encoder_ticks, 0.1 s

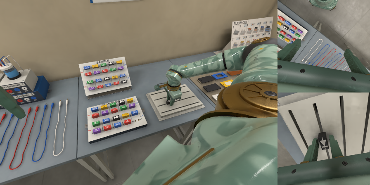R joints 77 87 -110 104 -123 68 -61, 297 -512 38, -4 -6 -100, 90 -43 -1, 28. L joints 139 25 -107 111 161 -98 106, 340 76 414, 0 0 -100, 0 100 0, 110. Torso joints 438. Base. Head -44 46. Camera 94 -56 596, 50 -48 -72, -69 -72 0
2922,3042,791,3231,651,2820,1351,28,3634,2338,832,3310,3876,930,3256,110,438,0,0,2048,1550,2571

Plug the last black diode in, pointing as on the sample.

2922,3043,792,3231,651,2822,1349,0,3634,2338,832,3310,3876,930,3256,110,438,0,0,2048,1551,2571
